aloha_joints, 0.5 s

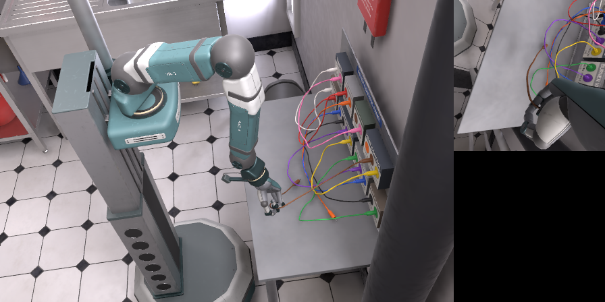R joints 31 61 127 -37 -93, 383 -236 145, 3 -72 -69, 63 55 -55, 0, tips 17 41 107, 19 51 108, 7 44 71. Torso joints 900. Camera 326 -975 1359, -4 64 -76, 99 -9 -13
[0.545, 1.066, 2.223, -0.641, -1.616, 0.00, 0.017, 0.041, 0.107, 0.019, 0.051, 0.108, 0.007, 0.044, 0.071, 0.900]

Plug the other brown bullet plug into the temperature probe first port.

[0.554, 1.103, 2.226, -0.677, -1.577, 0.00, 0.018, 0.047, 0.104, 0.020, 0.046, 0.105, 0.007, 0.045, 0.065, 0.900]
